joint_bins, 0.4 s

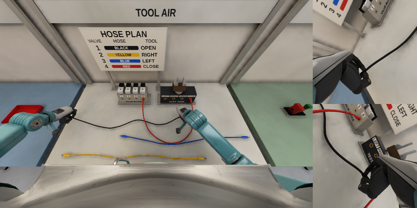R joints 8 22 -35 112 -4 -70 18, 416 -160 43, 10 -22 -97, 94 34 1, 1, tips 18 35 105, 18 58 107, 6 45 63. L joints -17 62 1 97 51 -34 -8, 395 509 65, 7 23 -97, -96 26 -1, 0, tips 18 -38 105, 19 -56 107, 7 -45 62. Torso joints 410. Base. Head 0 56. Camera 109 0 635, 57 0 -82, 0 -100 0

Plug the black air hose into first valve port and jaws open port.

142 159 127 135 188 151 86 1 128 128 128 128 128 128 128 128 128 147 145 99 145 171 133 81 0 128 127 128 129 129 128 128 128 128 128 128 128 128 128 128
